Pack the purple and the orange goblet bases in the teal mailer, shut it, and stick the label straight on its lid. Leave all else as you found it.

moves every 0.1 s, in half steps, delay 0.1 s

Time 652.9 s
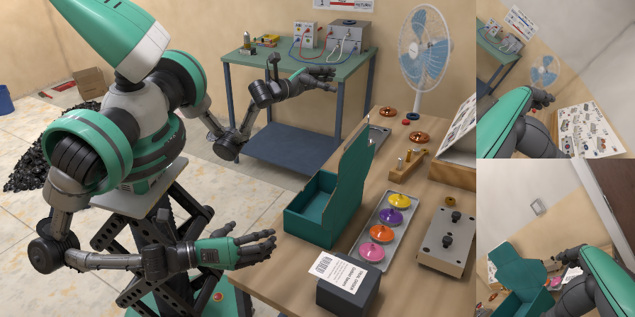C534 R496651405565524572576475440096t515488623i521606624m504606625r487607622l472604602e371667414 L561606506598513485484506402096t515512623i521394624m504394625r487393622l472396602e479669530

hold
L503498499502502501500
L506494497506508501500
L512486495511514504500
L517480494517522507500
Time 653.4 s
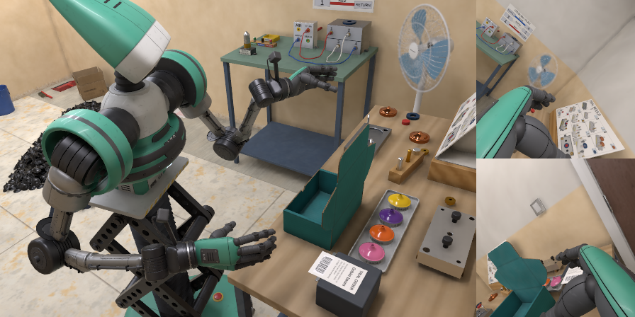C534 R497651404565524572576475440096t515488623i521606624m504606625r487607622l472604602e371667414 L562605505597514482480509402096t515512623i521394624m504394625r487393622l472396602e479669530

L523478492521526507500
L523476492524528507500
L519476495525528505500
L514476499524528502500e515482543
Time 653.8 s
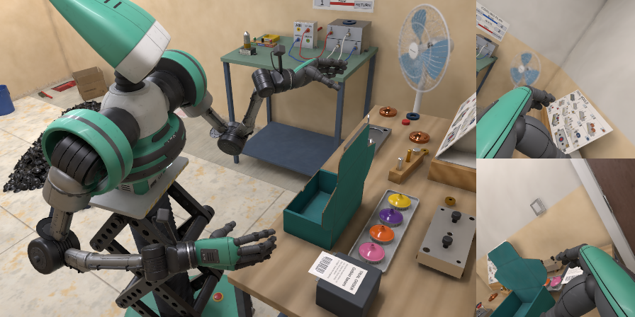C534 R497651404565524572576475440096t515488623i521606624m504606625r487607622l472604602e371667414 L566601503592523468463521410096t515512623i521394624m504394625r487393622l472396602e483666534

L512478502525528500500e508482551
L510478506523528499500e504482553
L508480509523530497500
L507484511524530495500
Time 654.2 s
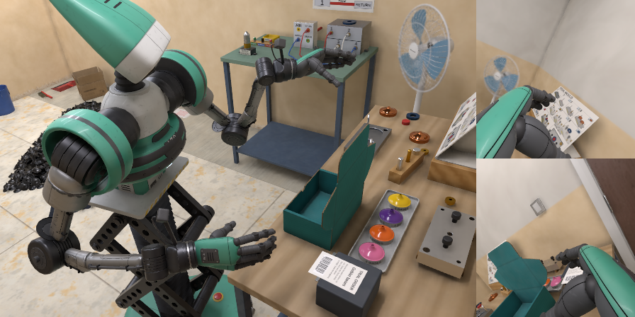C534 R497651404565524572576475440096t515488623i521606624m504606625r487607622l472604602e371667414 L569597503584530455446535423096t515512623i521394624m504394625r487393622l472396602e485663543

L506490515525528493500
L505494516523528492500
L503498520521528491500
L502502522522528490500
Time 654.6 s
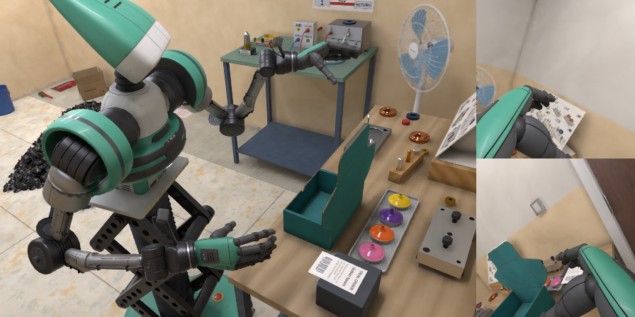C534 R497651404565524572576475440096t515488623i521606624m504606625r487607622l472604602e371667414 L570595506575535444434549442096t515512623i521394624m504394625r487393622l472396602e482659555

L500506521520528489500
L500506521518526489500
L500506516514520492500
L499504511510514494500
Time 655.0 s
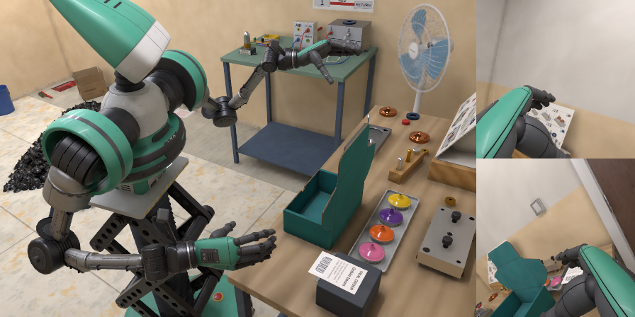C534 R496651405565524572576475440096t515488623i521606624m504606625r487607622l472604602e371667414 L569596510567538436430561463096t515512623i521394624m504394625r487393622l472396602e474656567

L499502506
L501500503501502498500
hold
hold
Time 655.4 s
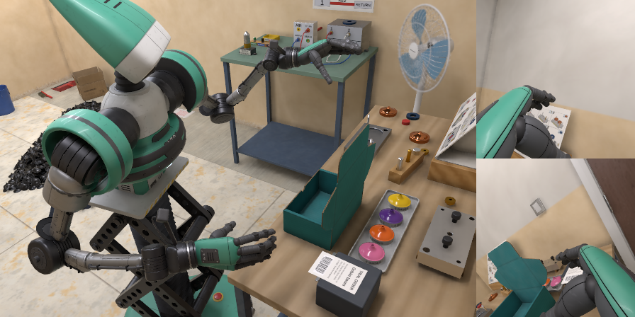C534 R497651404565524572576475440096t515488623i521606624m504606625r487607622l472604602e371667414 L569596511565538434430563468096t515512623i521394624m504394625r487393622l472396602e471654571

hold
hold
B499502496
B498506490
B496512483
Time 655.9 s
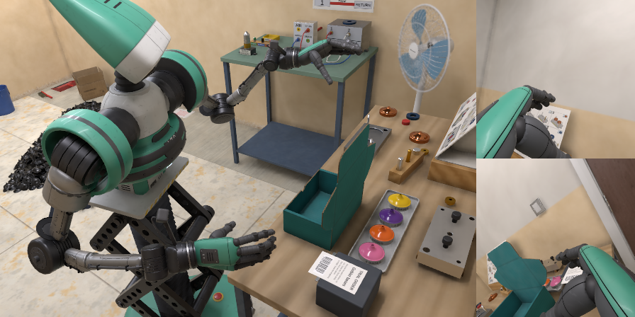C534 R496651404565524572576475440096t515488623i521606624m504606625r487607622l472604602e370667414 L569597510564538434429563468096t515512623i521394624m504394625r487393622l472396602e471654571

B494517476
B492521469
B491525463
B490529457
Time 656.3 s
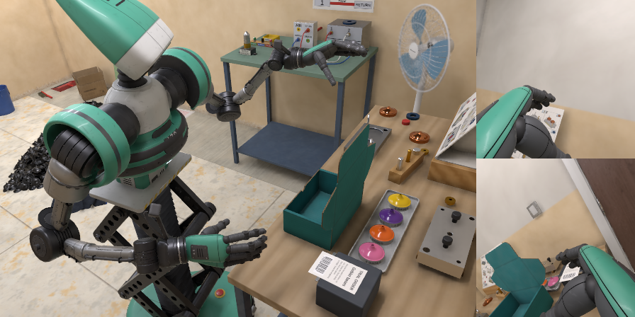C534 R491651407570524567571475435096t515488623i521606624m504606625r487607622l472604602e367667423 L572597507559538429427563473096t515512623i521394624m504394625r487393622l472396602e478654574

B489533451
B488536445
B487540441
B487543437
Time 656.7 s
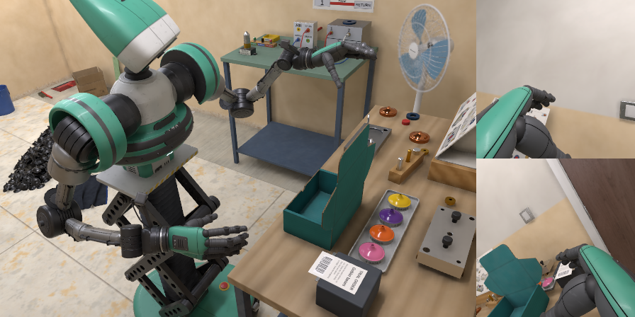C534 R481651411579524557561475425096t515488623i521606624m504606625r487607622l472604602e361667444 L576597499549538421424563484096t515512623i521394624m504394625r487393622l472396602e491654579

B486545433
B485547429
B484549426
B484551425
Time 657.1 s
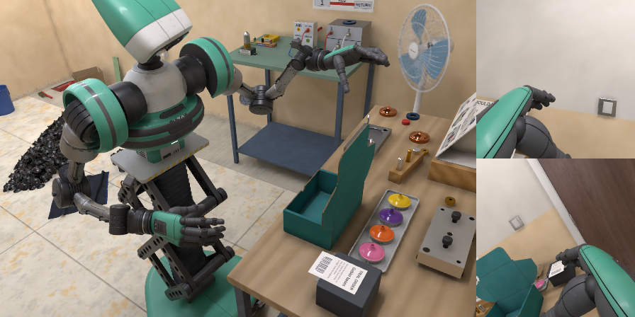C534 R470651420588524541546475415096t515488623i521606624m504606625r487607622l472604602e358667474 L579597488533538414423563499096t515512623i521394624m504394625r487393622l472396602e511654582

B484552424
B484553423
B484553422
B485552423
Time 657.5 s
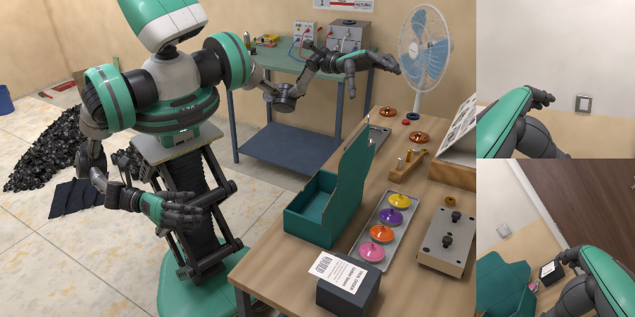C534 R459651433595524521527475407096t515488623i521606624m504606625r487607622l472604602e362667509 L581596476514538409424563515096t515512623i521394624m504394625r487393622l472396602e534654582

B485551424
B485550426
B485548429
B485546432
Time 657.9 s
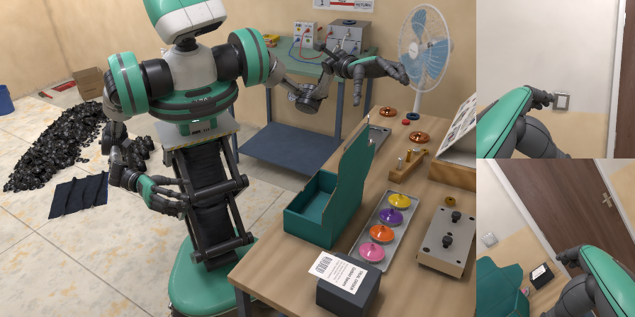C534 R452651446597524500506475403096t515488623i521606624m504606625r487607622l472604602e373667542 L580597463494538408429563531096t515512623i521394624m504394625r487393622l472396602e556654577

B486543436
B487540440
B488537445
B489534450
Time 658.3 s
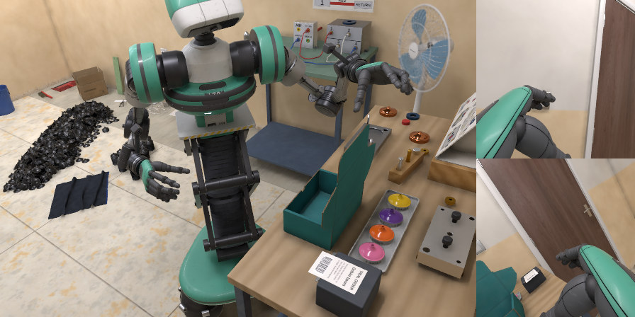C534 R448650459596524483489475404096t515488623i521606624m504606625r487607622l472604602e388667568 L577597453478538410435563543096t515512623i521394624m504394625r487393622l472396602e574654569

B490530455
B491525461
B492521468
B494517475
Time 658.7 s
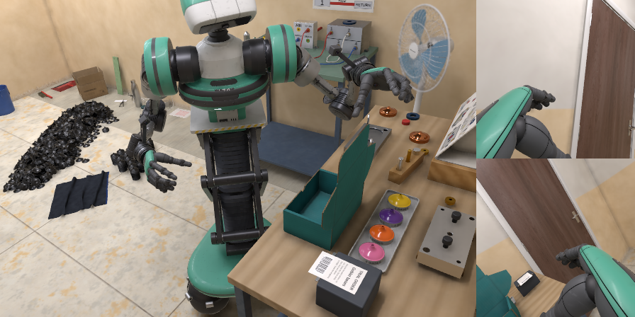C534 R447651468593524471478475406096t515488623i521606624m504606625r487607622l472604602e401667584 L574597446467538414441563550096t515512623i521394624m504394625r487393622l472396602e586654561

B496512482
B497507489
hold
hold
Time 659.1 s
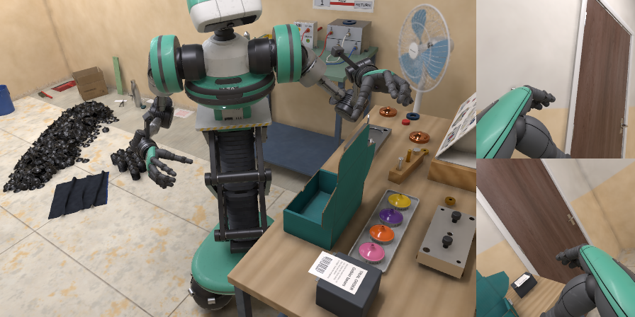C534 R447651471591524467473475407096t515488623i521606624m504606625r487607622l472604602e407667591 L572597444463538415443563553096t515512623i521394624m504394625r487393622l472396602e591654557

hold
hold
hold
hold
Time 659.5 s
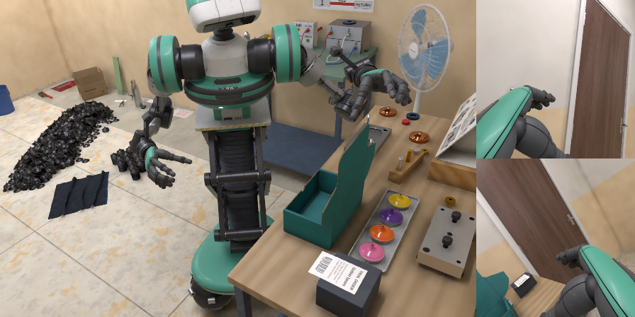C534 R446651471591524467473475407096t515488623i521606624m504606625r487607622l472604602e407667591 L572597444463538415444563553096t515512623i521394624m504394625r487393622l472396602e591654557

hold
Li501500500r500511501l500502501
Li502500500m501500500r500542494l502524507
Lm502500500r502564467l506554496
Li502500500m502500500r503552448l507561468
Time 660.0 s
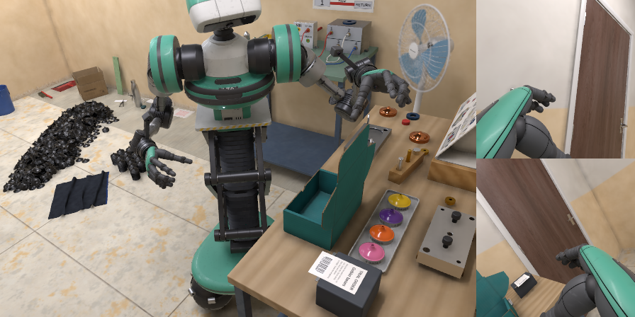C534 R446651471591524467473475407096t515488623i521606624m504606625r487607622l472604602e407667591 L572597444463538415444563553096t515512623i522395624m504394625r487409622l472402605e591654557

Lr502524456l504538454
Ll502512463
Lr500500495l500500483
Li500502501r500499495l501500494
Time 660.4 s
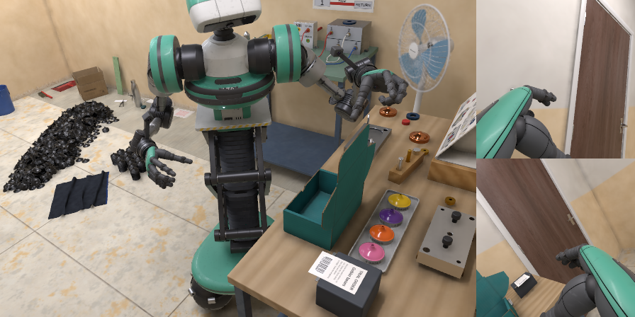C534 R446651471591524467473475407096t515488623i521606624m504606625r487607622l472604602e407667591 L572597444463538415444563553096t515512623i524395624m506394625r490460571l478461565e591654557

L501504498502504497500t500494501i500509501m500506500
L505510496502508492500t500489501i500513501m500512500
L511520493503516486500t500492501i500507500m500512500r500500499
L516530488506522481500t500494500i500503500m500505500
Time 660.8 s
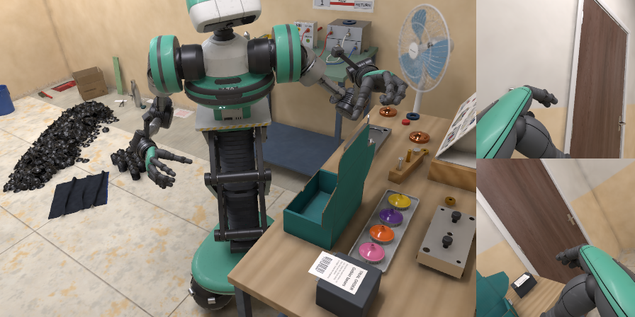C534 R446651471591524467473475407096t515488623i521606624m504606625r487607622l472604602e407667591 L572598443462540417447564555090t515507624i524404626m506400625r490460567l479461559e592653558

L518534485507528476500
L518536485508530474500t500491501i500505500m500503500r500500499l500500499
L518538485508530474500t500498500i500501500m500502500r500500499l500499500
L517538487508528474500t500493501i500502500m500504500
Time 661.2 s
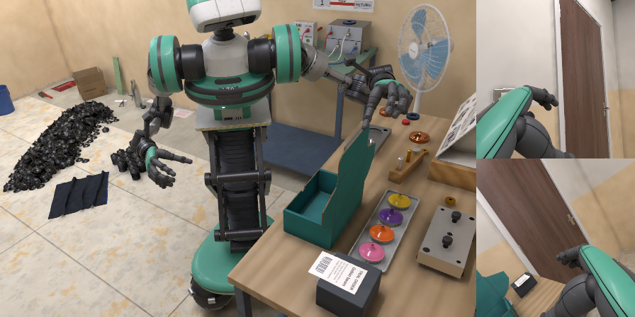C534 R446651471591524467473475407096t515488623i521606624m504606625r487607622l472604602e407667591 L575604441455550426468568565078t515500624i524407626m506406625r490460566l479461559e601640565

L516540488508528474500t500502500i500499500m500501500r500500501l500500501
L513542489506530473500
L511544488506532473500m500499500
L509546489506532473500
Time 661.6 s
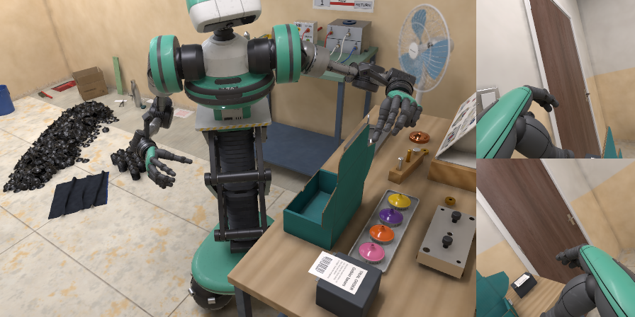C534 R446651471591524467473475407096t515488623i521606624m504606625r487607622l472604602e407667591 L579613439452562438493568573074t515497625i524408626m506408625r490460566l479461560e606631564

L507548492507530472500r500500499
L507550492507530472500
L508552493509530473500
L508554493508530474500
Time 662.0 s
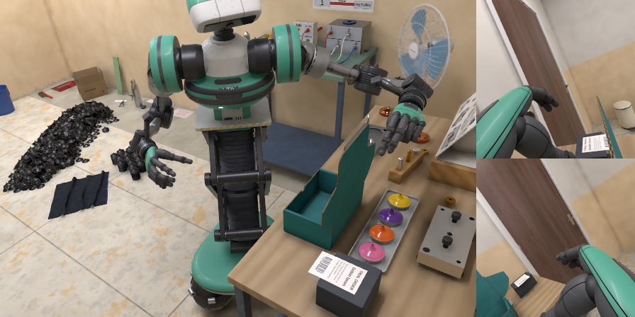C534 R446651471591524467473475407096t515488623i521606624m504606625r487607622l472604602e407667591 L580623437453573451522563574076t515499625i524408626m506408625r490460566l478461560e606631557

L506554494508530474500
L504554493508530474500
L504554493509530473500
L506556494507530472500
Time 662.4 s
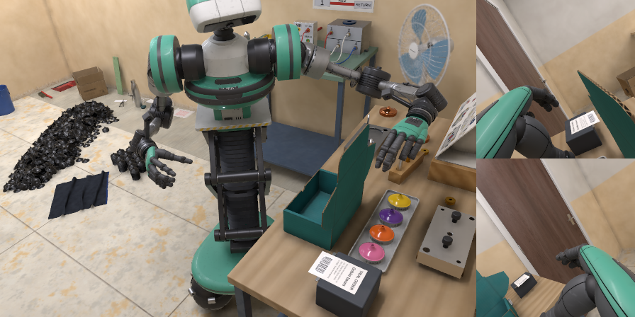C534 R446651471591524467473475407096t515488623i521606624m504606625r487607622l472604602e407667591 L582635437458584465548553570076t515499625i524408626m506408625r490460566l478461560e605630548

L505554496506530473500
L505554496508528474500
L503556495509528473500
L503556495509530473500
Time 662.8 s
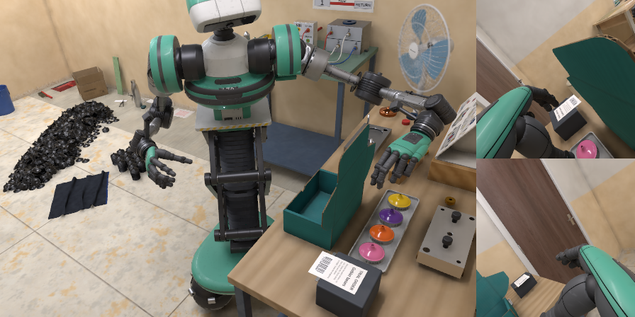C534 R446651471591524467473475407096t515488623i521606624m504606625r487607622l472604602e407667591 L584647436468592477570539560076t515499625i524408626m506408625r490460566l478461560e601631538

L503556495506530473500
L503554495506530473500
L504556498509528473500
L504556498509528473500
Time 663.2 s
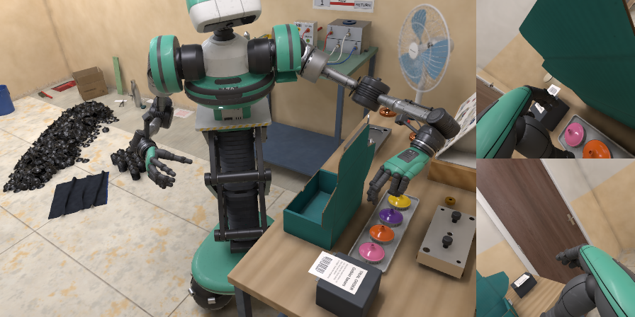C534 R446651471591524467473475407096t515488623i521606624m504606625r487607622l472604602e407667591 L585659435482598487586522545076t515499625i524408626m506408625r490460566l478461560e597630529

L502564497508528474500
L502570497506526478500
L501566498504518484500
L500552500
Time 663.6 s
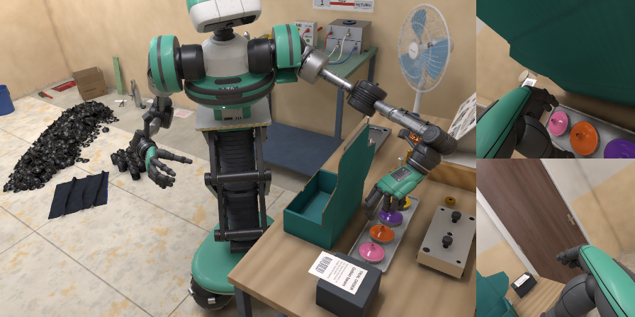C534 R446651471591524467473475407096t515488623i521606624m504606625r487607622l472604602e407667591 L586672435498600494596504528076t515499625i524408626m506408625r490460566l478461560e592630521

L500532500
hold
hold
hold
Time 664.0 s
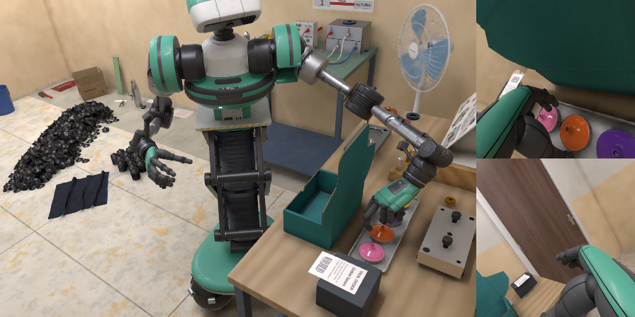C534 R446651471591524467473475407096t515488623i521606624m504606625r487607622l472604602e407667591 L587679435501600495597500525076t515499625i524408626m506408625r490460566l478461560e590632519

hold
L499502502
L502516504
L504530505
L504540505
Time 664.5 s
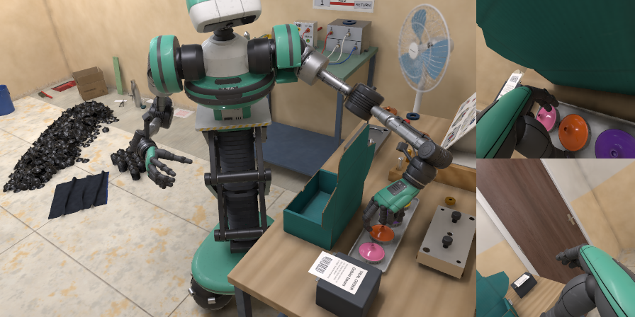C534 R446651471591524467473475407096t515488623i521606624m504606625r487607622l472604602e407667591 L587681436501600495597500525076t515499625i524408626m506408625r490460566l478461560e590632520

L502542504
L501540503
L502532501
L502518501
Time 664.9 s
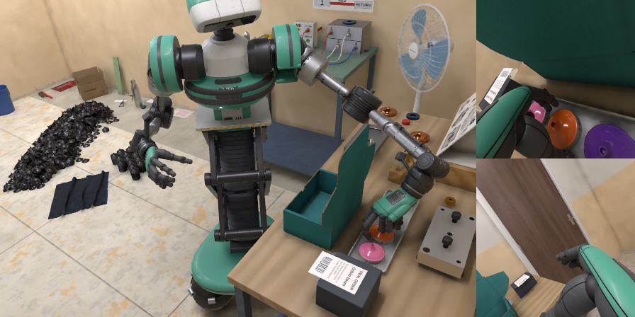C534 R446651471591524467473475407096t515488623i521606624m504606625r487607622l472604602e407667591 L587689436501600495597500525076t515499625i524408626m506408625r490460566l478461560e588635520

L500506500
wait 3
Li500502500m500503500
Lt500494500i500507500m500508500
Lt500490500i500511500m500512500
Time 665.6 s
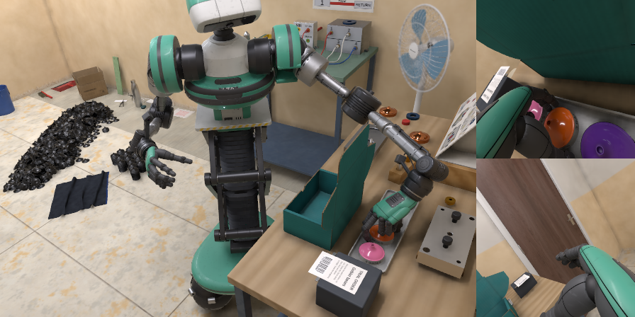C534 R446651471591524467473475407096t515488623i521606624m504606625r487607622l472604602e407667591 L587691436501600495597500525075t515499625i524408626m506408625r490460566l478461560e588635520

Li500511500m500511500
Lt500491500i500504500m500505500
Lt500499500i499500500m500501500
Lt500491500i499502500m500503499r500500498l500500498
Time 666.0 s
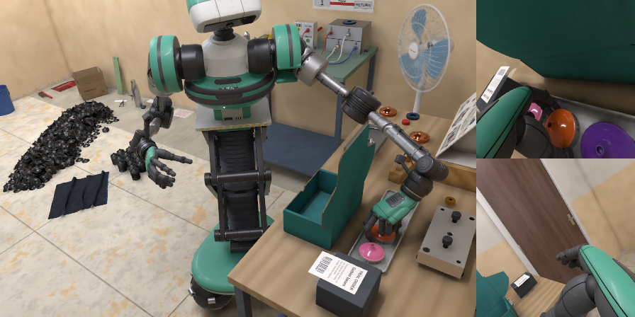C534 R446651471591524467473475407096t515488623i521606624m504606625r487607622l472604602e407667591 L587691436501600495597500525060t515493625i524418626m506418626r490460566l478461560e588635520

Lt501485499i499507499m500507498r500500497l501500497
L500496500t501483499m500508498
L500478500t501483498i500509499m500510498r500500497l501499497
L500454500t501483498i500509499r500500497
L500428500500494500500l501500498e523478516
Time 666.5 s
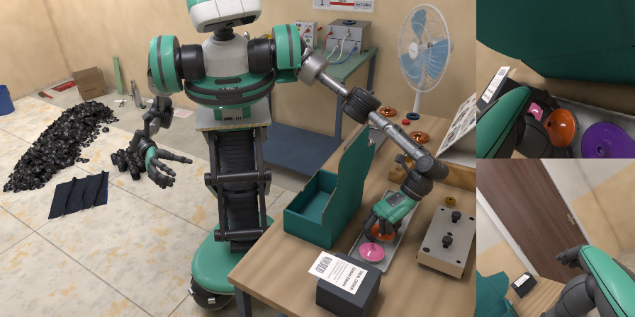C534 R446651471591524467473475407096t515488623i521606624m504606625r487607622l472604602e407667591 L587690436501600495597500525058t515491625i524418625m506418625r490460563l479461557e588635520

L501410503500486500500r500500497l500500498
L501396507502476501500
L500388509501470503500r500499497l500500498
L500384509501466503500
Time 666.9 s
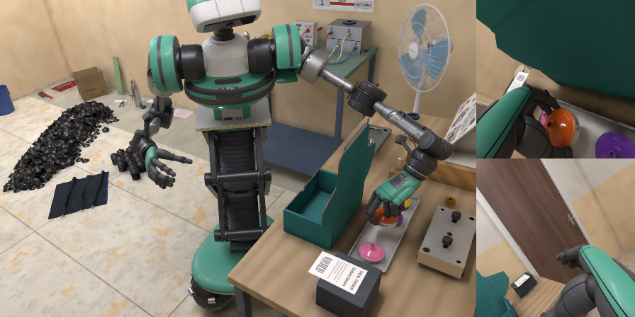C534 R446651471591524467473475407096t515488623i521606624m504606625r487607622l472604602e407667591 L587673437501600495594500533057t515491624i524419625m506419625r490460559l479460554e594631524

L499382506501464503500r500499498l500499498
L499382506501462503500
L498384508501462503500
L494384510501462503500r500499499l500499499e519462515
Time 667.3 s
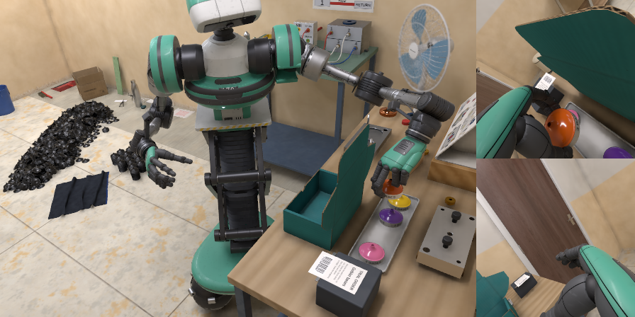C534 R446651471591524467473475407096t515488623i521606624m504606625r487607622l472604602e407667591 L587649438501600496583502555057t515491624i524419625m506419625r490459557l478459552e599625529

L487386511500462504500
L478390515500460504500
L467398518501460503500r499498499
L448410526501458503500
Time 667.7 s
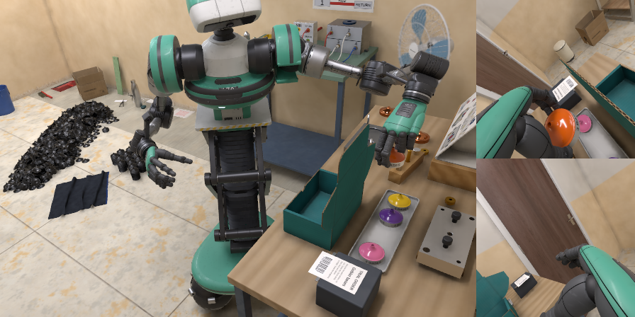C534 R446651471591524467473475407096t515488623i521606624m504606625r487607622l472604602e407667591 L584626440499600496565504576057t515491624i524419625m506419625r490458556l478458551e603618532

L433426533501460503500
L414450539501464503500
L403474542502468501500
L396500542502472501500
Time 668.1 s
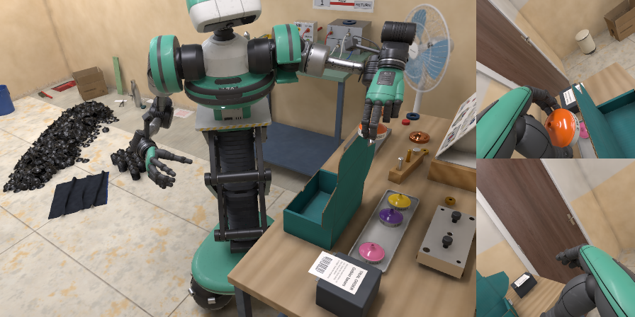C534 R446651471591524467473475407096t515488623i521606624m504606625r487607622l472604602e407667591 L572611447499600496543504590057t515491624i524419625m506419625r490457555l478458551e604614533

L395520539500472500500
L401544536502470501500
L412562530502466501500
L433580517503462499500
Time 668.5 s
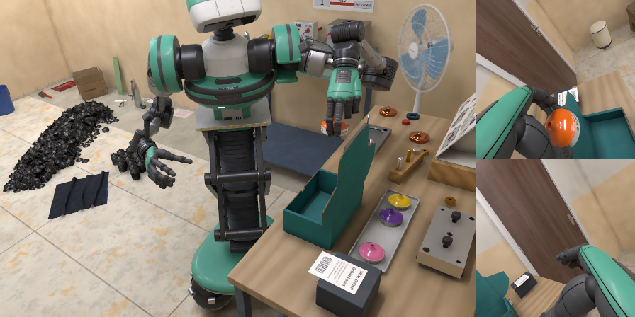C534 R446651471591524467473475407096t515488623i521606624m504606625r487607622l472604602e407667591 L551614455500600496523503597057t515491624i524419625m506419625r490457555l478458551e603615531

L453592506503460499500
L476602493503462499500e490528494
L496608486501462498500
L508612482501460498500
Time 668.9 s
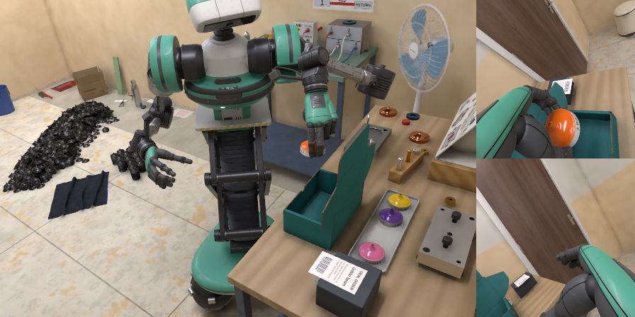C534 R446651471591524467473475407096t515488623i521606624m504606625r487607622l472604602e407667591 L541632457502600499497501600057t515491624i524419625m506419625r490457555l478458551e600621529

L511612481502460497500
L512606479502464497500
L511596481502468497500
L511572485501476498500
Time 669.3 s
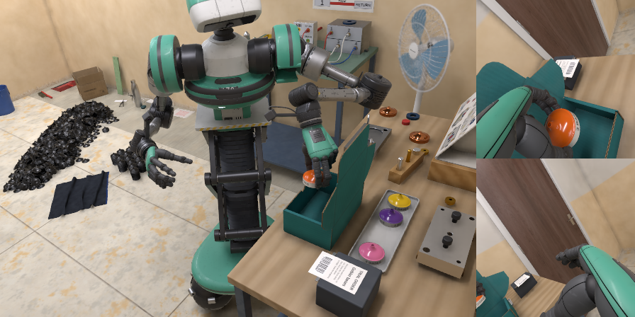C534 R446651471591524467473475407096t515488623i521606624m504606625r487607622l472604602e407667591 L543655453504600501470500596057t515491624i524419625m506419625r490457555l478458551e597629528

L508546491501484498500
L505520496
L500506500
L500500500
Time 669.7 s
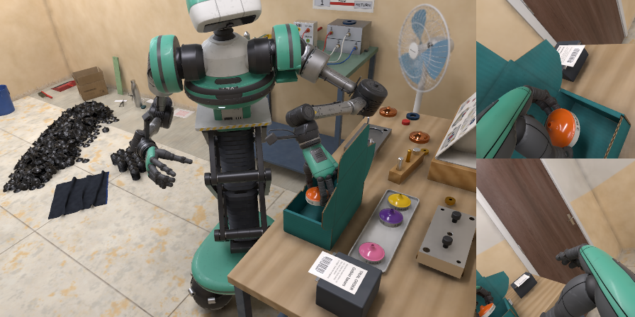C534 R446651471591524467473475407096t515488623i521606624m504606625r487607622l472604602e407667591 L544666450505600502459500591057t515491624i524419625m506419625r490457555l478458551e595633528

hold
hold
L500520500
L499544502
L497572501e500514512
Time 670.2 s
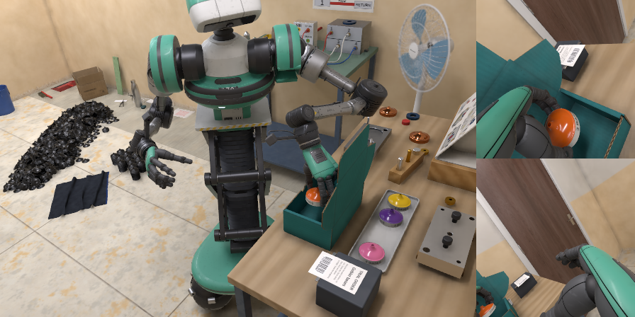C534 R446651471591524467473475407096t515488623i521606624m504606625r487607622l472604602e407667591 L544667450505600502459500591057t515491624i524419625m506419625r490457555l478458551e595633528

L497584501
L498586499
L498576499
L500554500
